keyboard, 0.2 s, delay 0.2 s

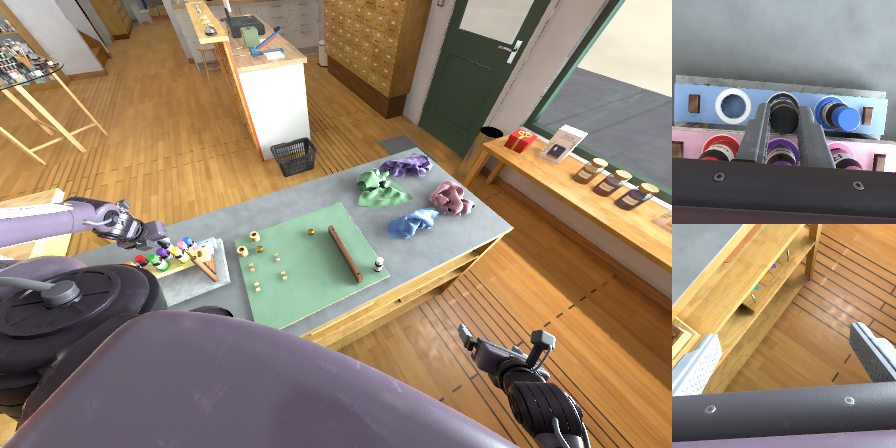R 370 602 106, 27 77 59, 91 0 -41, 110. L -598 646 419, -15 93 34, 91 -1 42, 22. Base. Camera 795, 0 79 61, 100 0 0

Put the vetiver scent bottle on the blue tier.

L> d1 s1 x22
